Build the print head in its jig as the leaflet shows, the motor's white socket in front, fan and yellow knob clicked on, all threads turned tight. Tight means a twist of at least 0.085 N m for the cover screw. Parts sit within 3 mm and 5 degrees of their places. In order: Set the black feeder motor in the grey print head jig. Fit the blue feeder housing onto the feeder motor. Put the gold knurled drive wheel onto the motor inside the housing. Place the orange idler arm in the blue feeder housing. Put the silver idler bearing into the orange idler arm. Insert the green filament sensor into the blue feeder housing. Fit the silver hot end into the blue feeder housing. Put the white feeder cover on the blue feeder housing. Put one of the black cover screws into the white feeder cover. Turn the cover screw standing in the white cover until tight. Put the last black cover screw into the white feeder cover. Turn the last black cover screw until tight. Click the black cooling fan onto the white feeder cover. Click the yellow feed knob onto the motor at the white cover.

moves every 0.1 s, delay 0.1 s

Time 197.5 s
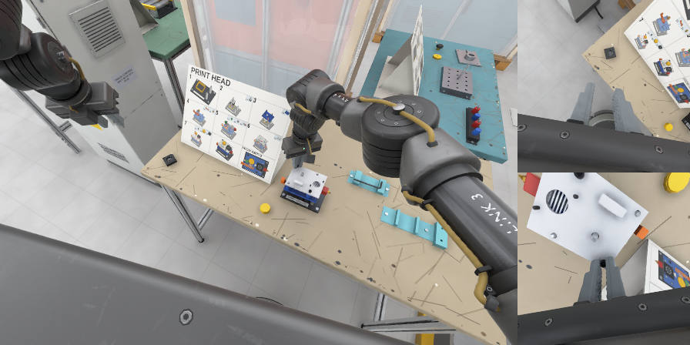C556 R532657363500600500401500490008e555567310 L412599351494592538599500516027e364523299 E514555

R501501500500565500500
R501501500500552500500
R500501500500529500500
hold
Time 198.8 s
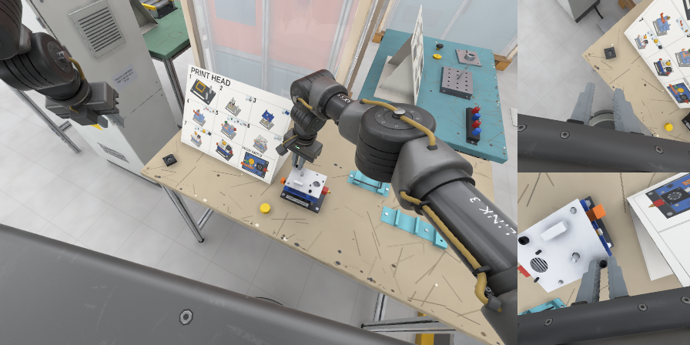C556 R533657363500600500423500564012e553569309 L412599351494592538599500516027e363523299 E514555

R499500500500476500500
R499500500500453500500
R500499500500439500500e508488503
R500499500500436500500
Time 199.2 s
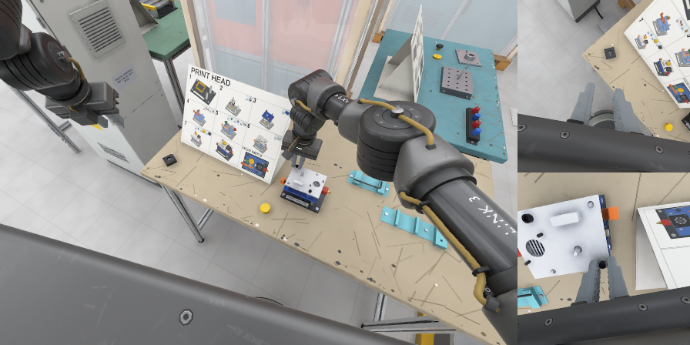C556 R532657363500600500404500529012e554569309 L412599351494592538599500516027e364523299 E514555

R500499499500435500500
R499500499500435500500
R500500499500434500500
R500500499500435500500
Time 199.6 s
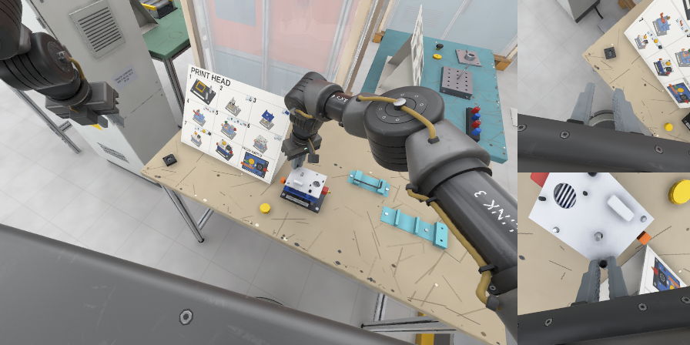C556 R532657362500600500422500437012e556563311 L412599351494592538599500516027e363523299 E514555

R500499499500435500500e502494501
R500499499500439500488
R500500500500459500500e499501500
R501500500500482500500
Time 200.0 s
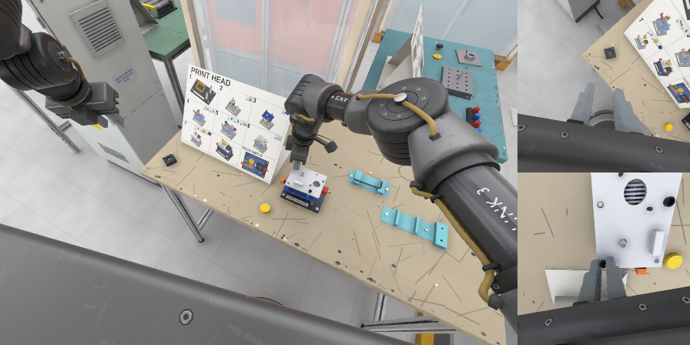C556 R532657362500600500487500401008e556560311 L412599351494592538599500516027e363523299 E514555

hold
R500500500500504500500
R500500500500524500500
R500500501500547500500
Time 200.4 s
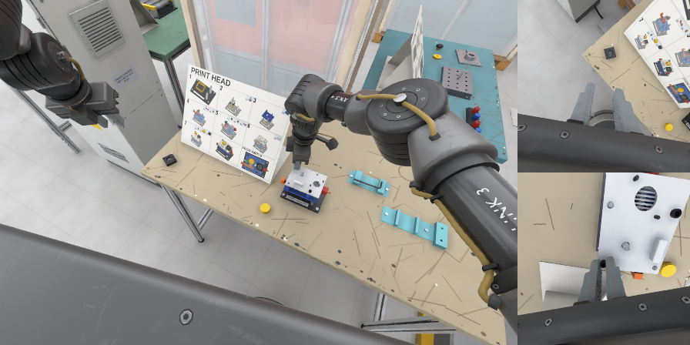C556 R532657362500600500480500402008e556562311 L412599351494592538599500516027e363523299 E514555

R501500501500561500500
R501500500500564500500
R500500500500565500500
R501500500500565500500e498504499
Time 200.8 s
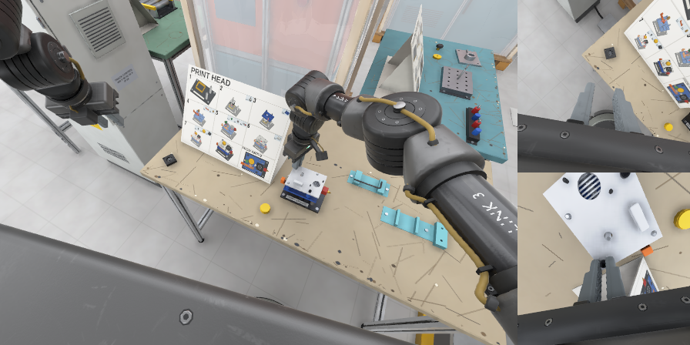C556 R532657363500600500421500439008e555566310 L412599351494592538599500516027e364523299 E514555

R500500499500565500500e500500500
R501500499500564500500
R500500499500565500500
R501501500500562500500e499505498
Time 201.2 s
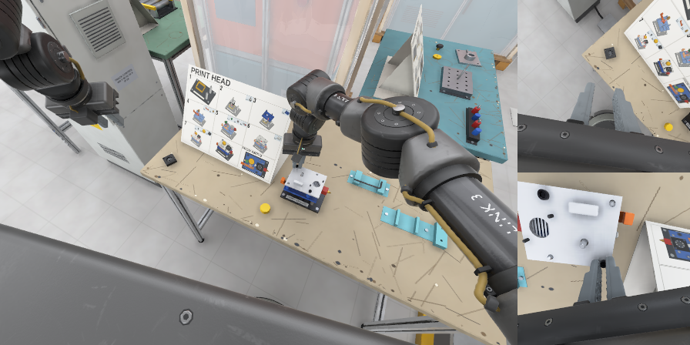C556 R532657363500600500402500520008e555567310 L412599351494592538599500516027e363523299 E514555

R500500500500542500500
hold
hold
hold
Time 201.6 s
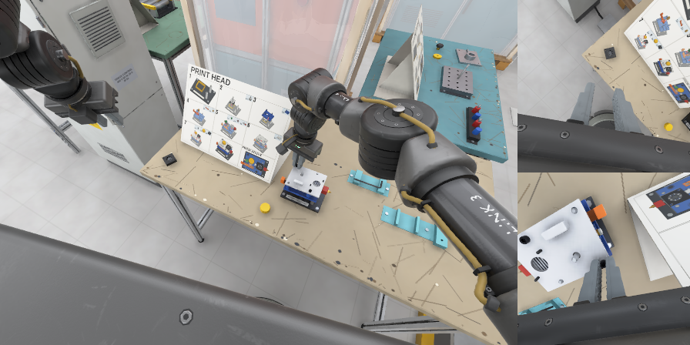C556 R533657363500600500423500563008e554568310 L412598351494592538599500516027e363523299 E514555

R500500500501500500510
R500500500501500500504
hold
hold
R501500500500497500500
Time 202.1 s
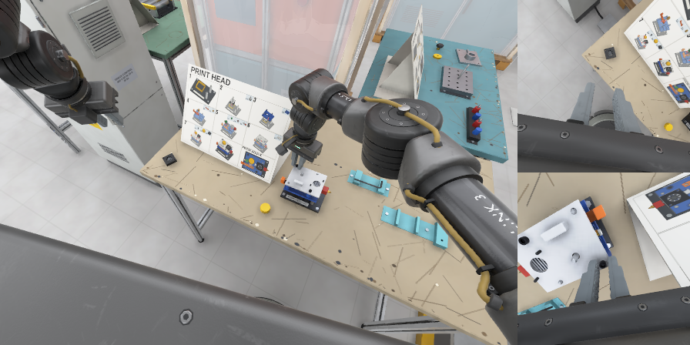C556 R532657362500600501422500563012e555568310 L412598351494592538599500516027e363523299 E514555

R500500500500480500500
R500500500500460500500
R499500500500447500500
R500500500499445500500
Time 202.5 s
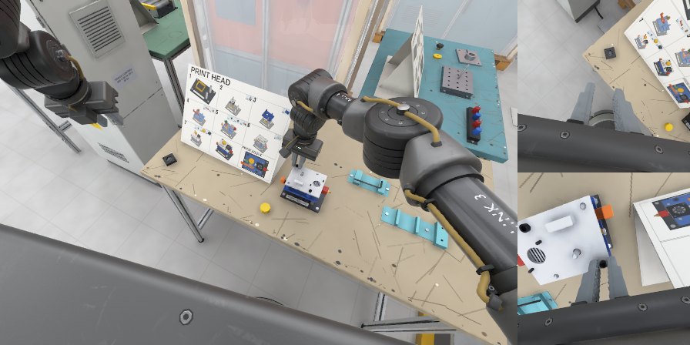C556 R532657363500600501406500534012e556566310 L412598351494592538599500516027e364523299 E514555

R499500500499444500500
R499499500500444500500
R500499499500445500500
R500500499500445500500
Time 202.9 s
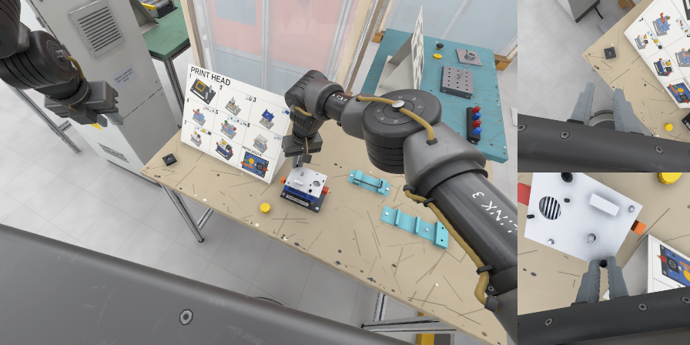C556 R532657363500600500405500470012e555564310 L412598351494592538599500516027e364523299 E514555

R501500499500445500500
R500500499500445500500e500494500
R500499499500445500500e500498500
R499499500500448500488
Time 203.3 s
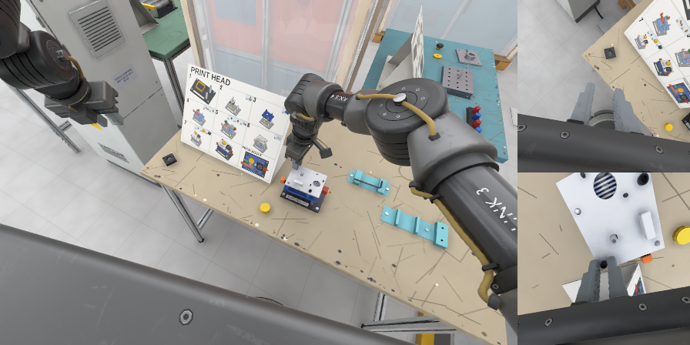C556 R532657362500600500457500410012e556561311 L412599351494592538599500516027e363523299 E514555

R500500500500465500500
R500500500500484500500
hold
R500500500500504500500
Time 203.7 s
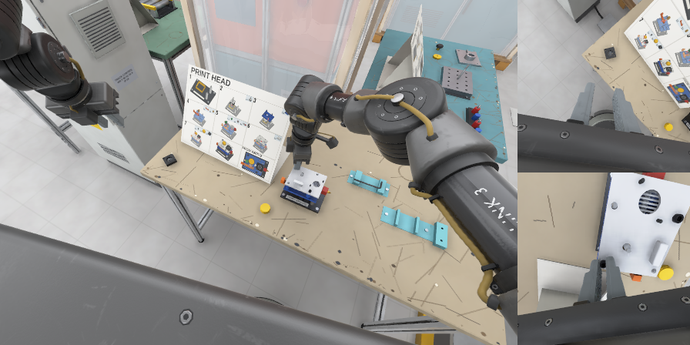C556 R532657362500600500496500400008e556560311 L412599351494592538599500516027e363523299 E514555

R500500500500524500500
R500500500500547500500
R500500501500562500500
R501500500500565500500
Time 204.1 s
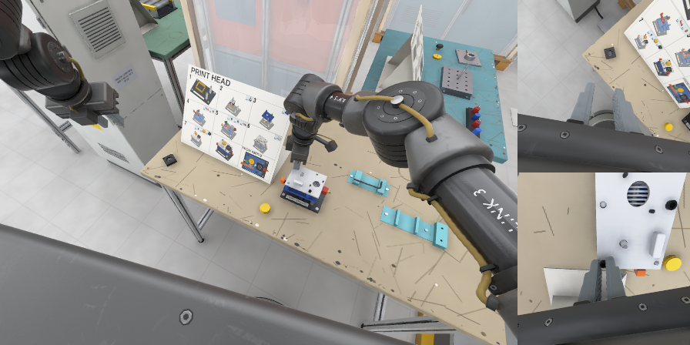C556 R532657362500600500468500405008e556562311 L412599351494592538599500516027e363523299 E514555

R501500500501565500500
R501500500501565500500e501507500
R501500500500565500500e499502499
R501500500500565501500
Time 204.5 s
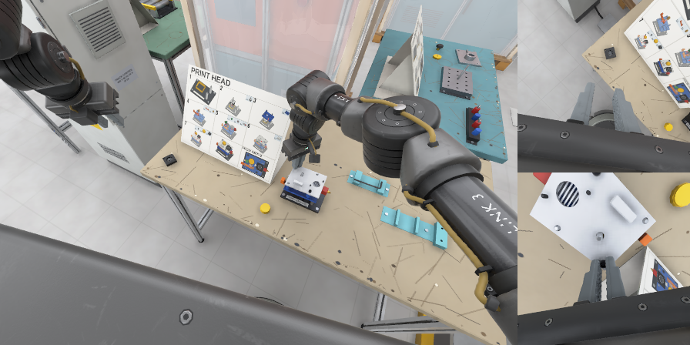C556 R532657363500600500404500473008e555567310 L412599351494592538599500516027e363523299 E514555

R500500499500564500500
R500500499500560500500
R500500499500541500500e499503499
hold
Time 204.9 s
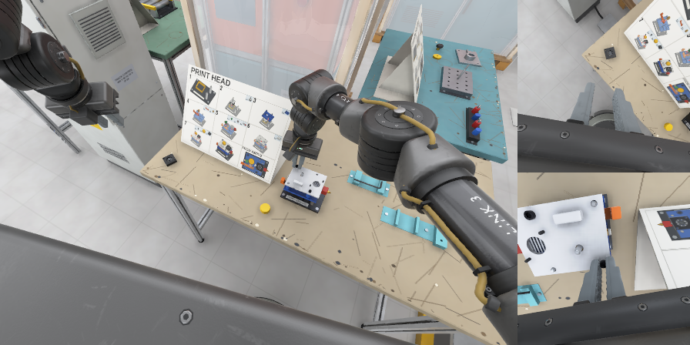C556 R532657362500600500411500545008e554569309 L412599351494592538599500516027e363523299 E514555

hold
hold
R500500500500500500510
R500500500500500500504
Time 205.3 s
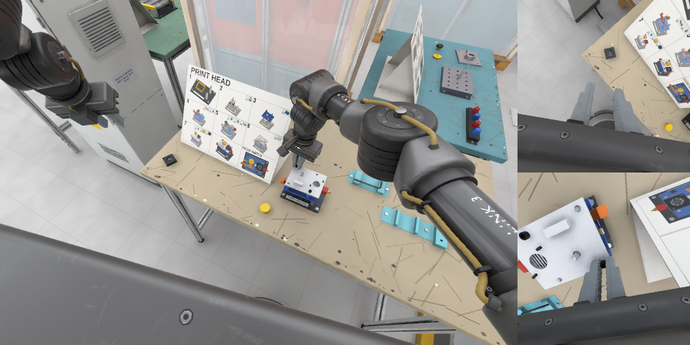C556 R533657362500600500419500559008e554569309 L412599351494592538599500516027e363523299 E514555

hold
hold
R500500500500496500500
R500500500500477500500
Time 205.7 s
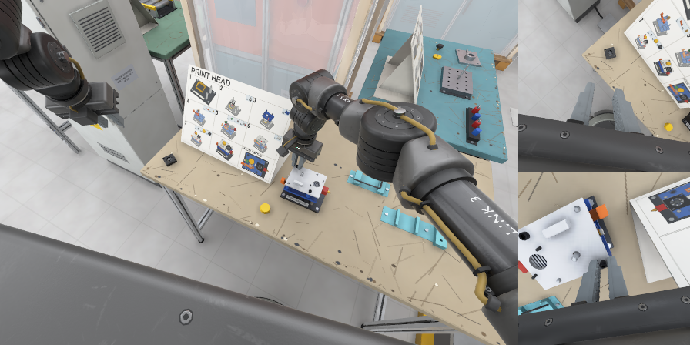C556 R533657362500600500419500558012e554569309 L412599351494592538599500516027e364523299 E514555

R500500500500454500500
R500499500500440500500
R500499500500436500500e505488504
R500499500500437500500
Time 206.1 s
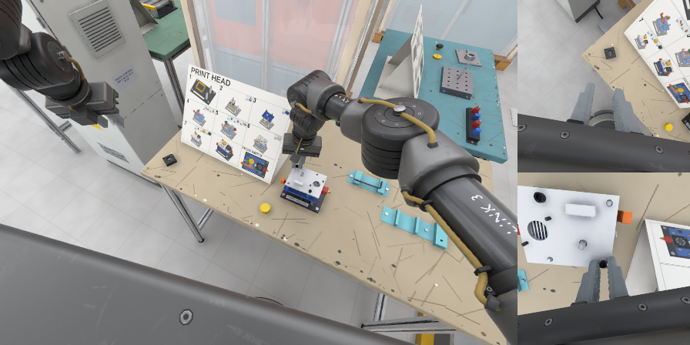C556 R532657363500600500400500503012e555568310 L412599351494592538599500516027e363523299 E514555

R500500499500436500500
R500500499500436500500
R500500499500436500500
R500499500500436500500e500494501
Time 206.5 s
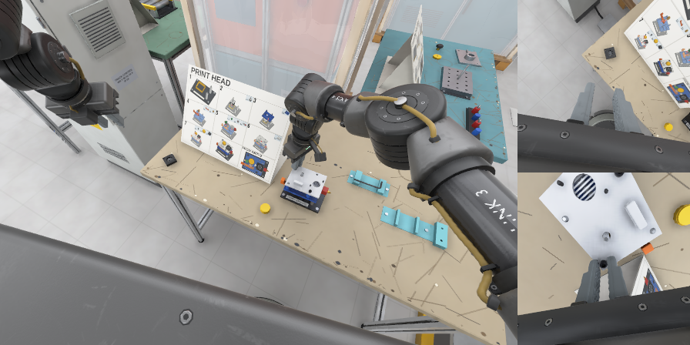C556 R532657362500600500431500427012e556563311 L412599351494592538599500516027e363523299 E514555

R499499499500439500488
R500499500500460500500e499501501
R500500500500482500500
R500501500
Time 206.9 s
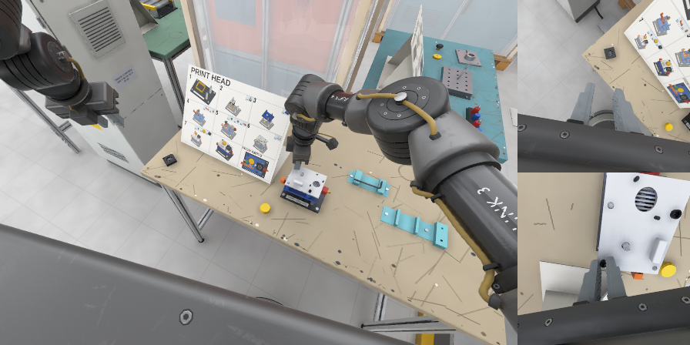C556 R532657362500600500492500400008e557561311 L412599351494592538599500516027e363523299 E514555

R500501500500504500500
R500501500500524500500
R500501500500547500500
R500501500500562500500
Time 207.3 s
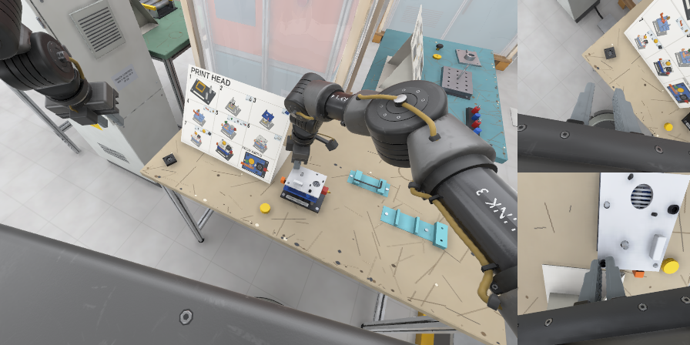C556 R532657363500600500466500406008e556563311 L412599351494592538599500516027e363523299 E514555

R500501500500566500500
R501502500500566501500e497510499
R501502500500566501500e498506500
R501502500500566501500e500503501
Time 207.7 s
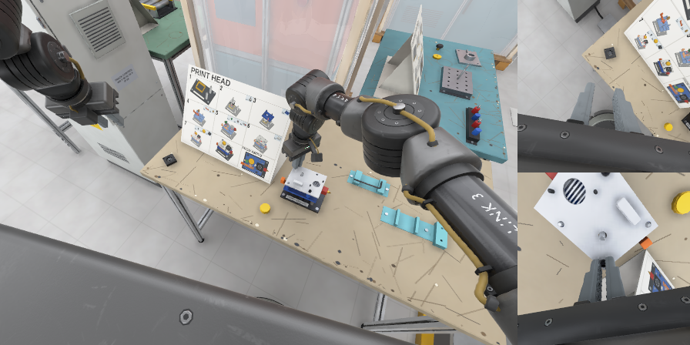C556 R532657363500600500406500465008e555567310 L412599351494592538599500516027e364523299 E514555

R501502500500566500500
R500502500500565500500e498505498
R500502499500562500500
R500502499500542500500
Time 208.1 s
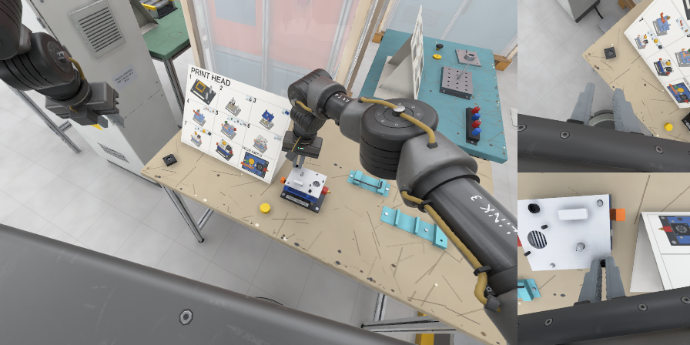C556 R533657363500600500412500547008e554568310 L412599351494592538599500516027e363523299 E514555

hold
R500502500500504501500
hold
hold
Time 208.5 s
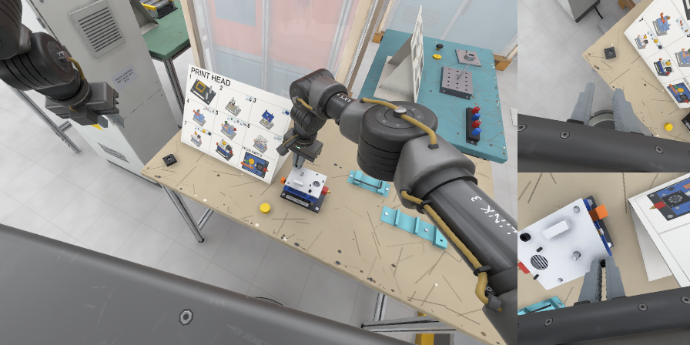C556 R533657363500600500421500561008e554569310 L412599351494592538599500516027e364523299 E514555

R500502500500500500510
R499502500500500500505
hold
hold
hold
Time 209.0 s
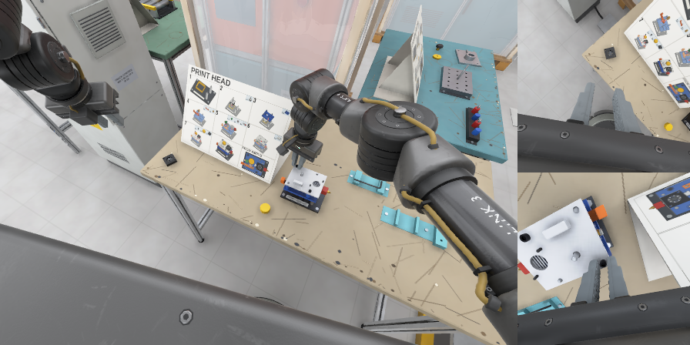C556 R532657363500600500421500561013e554569309 L412599351494592538599500516027e363523299 E514555

hold
R501499499500487500500
R500499500500464500500
R500499500500445500500
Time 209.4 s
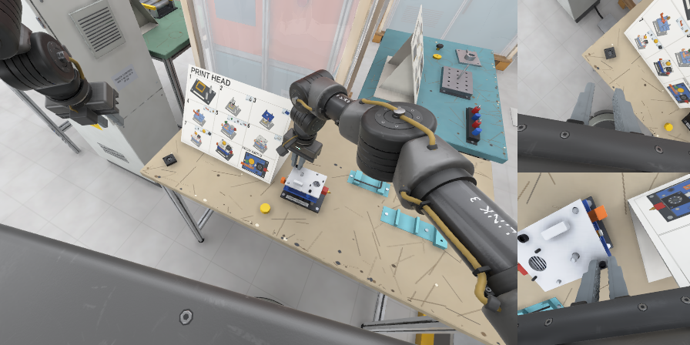C556 R533657363500600500415500553013e554568310 L412599351494592538599500516027e364523299 E514555

R499500500500437500500
R500500500500436500500e505487503
R500500500500435500500
R500499499500435500500
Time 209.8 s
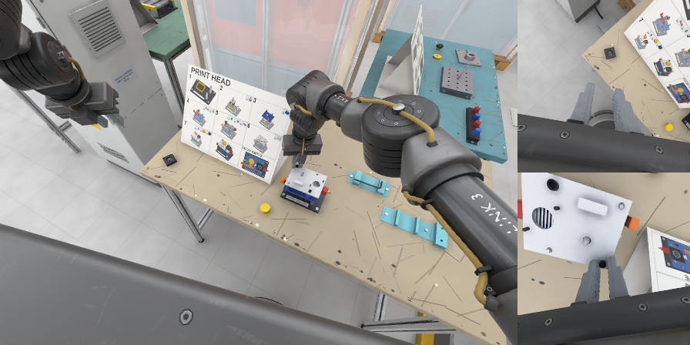C556 R532657363500600500401500484013e555566310 L412599351494592538599500516027e364523299 E514555

R499499499500435500500
R500499499500435500500e501493501
R500500499500435500500e501498500
R500500499500448500487
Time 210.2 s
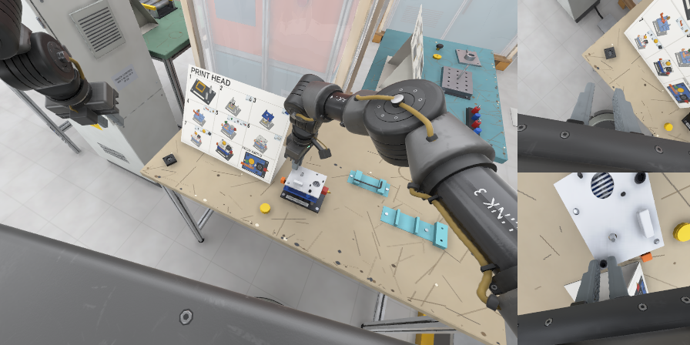C556 R532657362500600500457500410013e556561311 L412599351494592538599500516027e363523299 E514555

R500500500500471500500
hold
hold
R500500500500513500500
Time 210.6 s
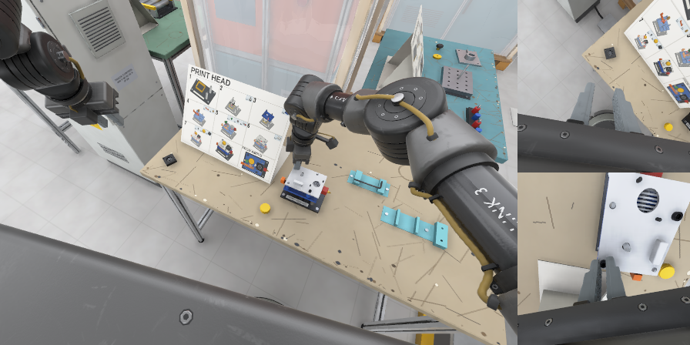C556 R532657362500600500493500400008e556560311 L412599351494592538599500516027e363523299 E514555

R500500500501536500500
R500500501501556500500
R501500501500564500500
R501500501500565501500
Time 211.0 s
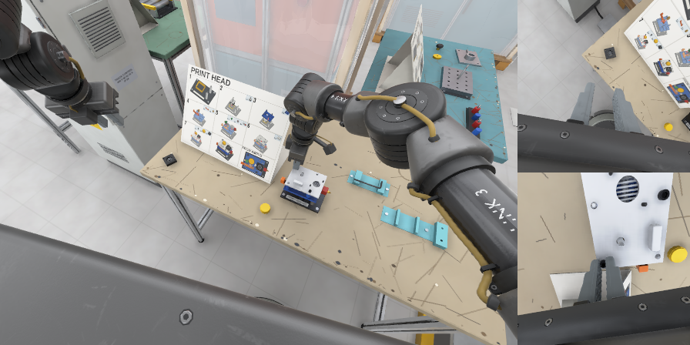C556 R532657362500600500445500416008e555565310 L412599351494592538599500516027e363523299 E514555

R500500500500565501500
R501500500500565500500e500503498
R500500499500565500500
R500500499500564500500e501500500
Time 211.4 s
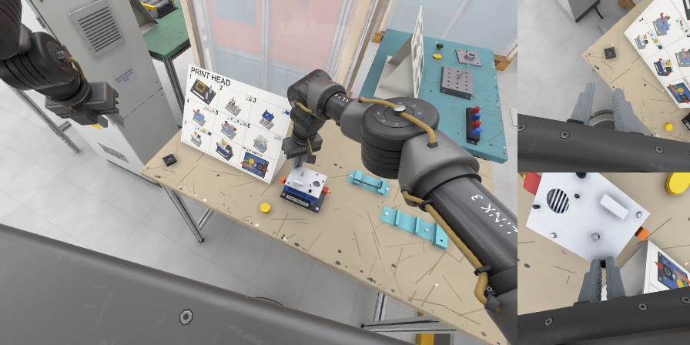C556 R532657363500600500401500487008e554567310 L412599351494592538599500516027e363523299 E514555

R500500499500565500500
R501500500500552500500
R500500500500529500500
hold
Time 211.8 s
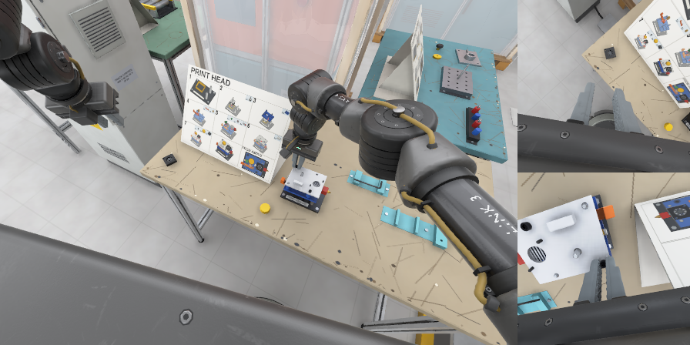C556 R532657362500600500416500555008e554568309 L412599351494592538599500516027e363523299 E514555

hold
hold
R500500500500500501510
R500500500500500501504
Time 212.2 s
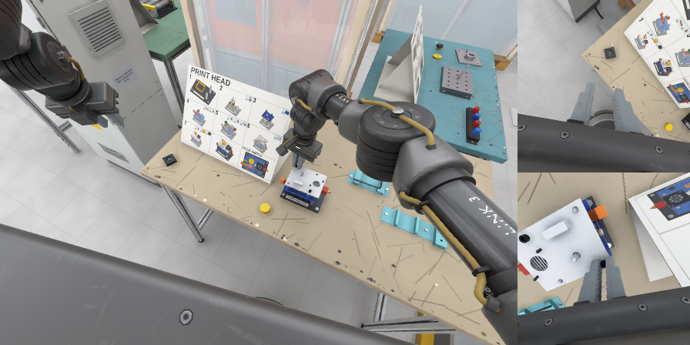C556 R533657363500600500421500562011e553569309 L412599351494592538599500516027e363523299 E514555

hold
hold
R500500500500487500500
R500500500500464500500
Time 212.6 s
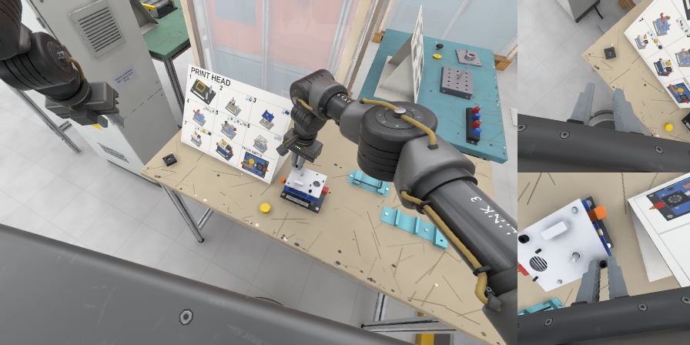C556 R533657363500600500419500558012e554569309 L412599351494592538599500516027e363523299 E514555

R499499500501444500500
R499499500501436500500
R500499500500435500500e504486502
R500500500500435499500
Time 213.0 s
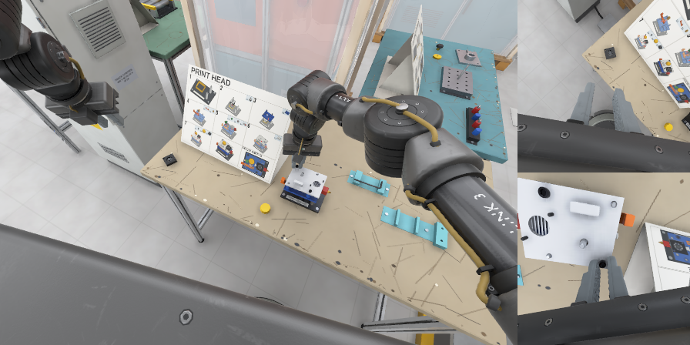C556 R532657363499600501401499484012e556565310 L412599351494592538599500516027e363523299 E514555

R500500499500435499500
R499500499500435500500
R500499499500435500500e502495501
R500499499500435500500
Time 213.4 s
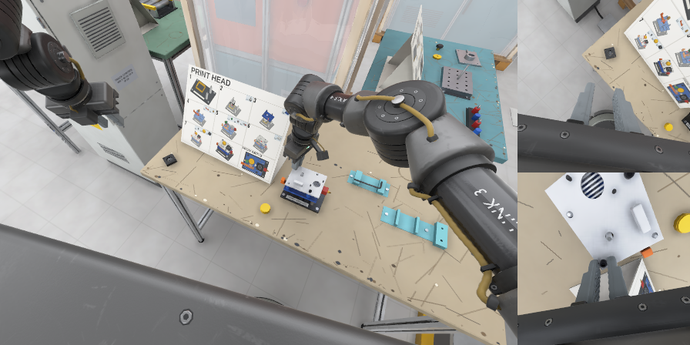C556 R532657362500600500448500414012e556561311 L412599351494592538599500516027e364523299 E514555

R501500499500448500488e501501500
R501499500500470500500
hold
R500500500
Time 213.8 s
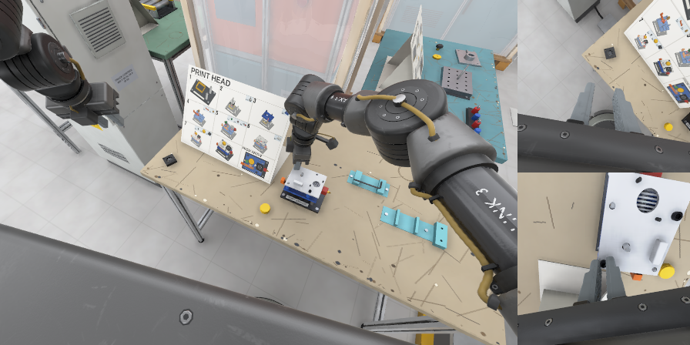C556 R532657362500600500493500400008e556561311 L412599351494592538599500516027e363523299 E514555

R500500500500514500500
R500500501500536500500
R500500501500556500500
R500501501500563500500
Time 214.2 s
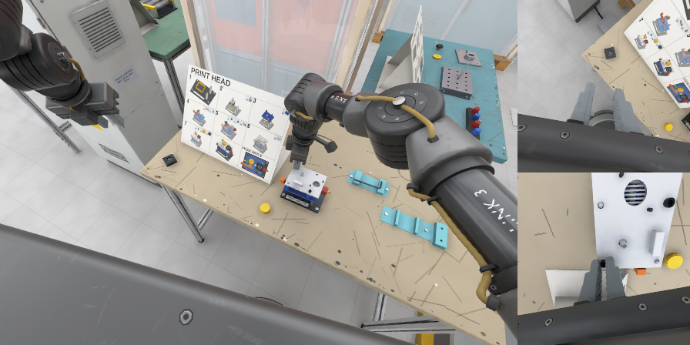C556 R532657363500600500456500410008e555564311 L412599351494592538599500516027e363523299 E514555

R500501500500565500500
R500501500500565500500e498507498
R500501500500565500500
R500501500500565500500e502500499
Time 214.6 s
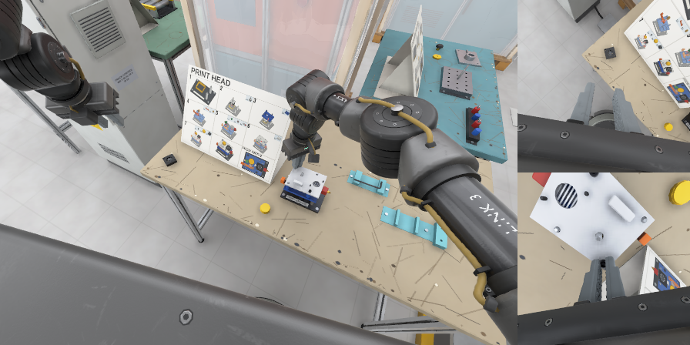C556 R532657363500600500406500465008e554567310 L412599351494592538599500516027e363523299 E514555

R500501500500565501500
R500501499501565501500
R500501499500553500500
R500501500500530500500
